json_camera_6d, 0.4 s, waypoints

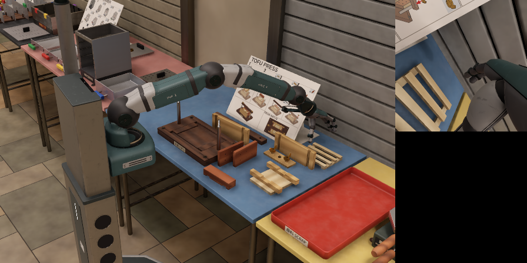R 506 18 2012, 24 94 24, 78 -33 53, 96, tips 15 -22 117, 21 116 118, 4 116 119. Base. Camera 1965, -1 -86 -51
{"arm": {"position": [0.506, 0.018, 2.012], "rotation": [-0.578, -0.063, 0.813, 0.780, -0.334, 0.529], "gripper": 0.096, "thumb": [0.015, -0.022, 0.117], "index": [0.021, 0.116, 0.118], "middle": [0.004, 0.116, 0.119]}, "base": [0.000, 0.000, 0.000]}

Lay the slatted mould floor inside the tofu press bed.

{"arm": {"position": [0.508, 0.054, 2.036], "rotation": [-0.578, -0.063, 0.814, 0.780, -0.335, 0.528], "gripper": 0.096, "thumb": [0.016, -0.022, 0.117], "index": [0.021, 0.115, 0.118], "middle": [0.004, 0.116, 0.119]}, "base": [0.000, 0.000, 0.000]}
